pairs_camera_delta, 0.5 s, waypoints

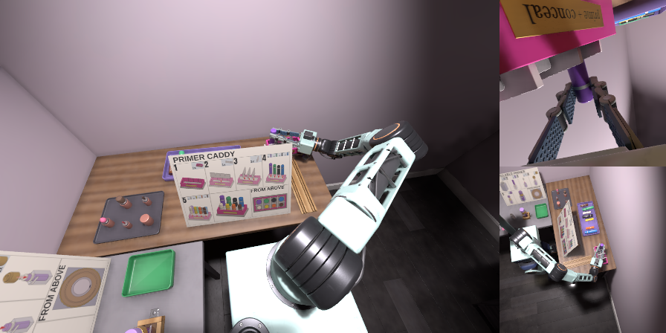R 121 -155 874, -93 -29 22, -36 76 -54, 26. Base. Head -10 54. Camera 734, 0 -59 -81

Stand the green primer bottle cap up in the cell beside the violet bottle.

position x=+4 y=+1 z=-3 rotation rx=-0.2 ry=+0.2 rz=-0.1 grip=+15 | base forward=+0 left=+0 turn_left=+0.0 | head pan=+0.0 tilt=-0.1
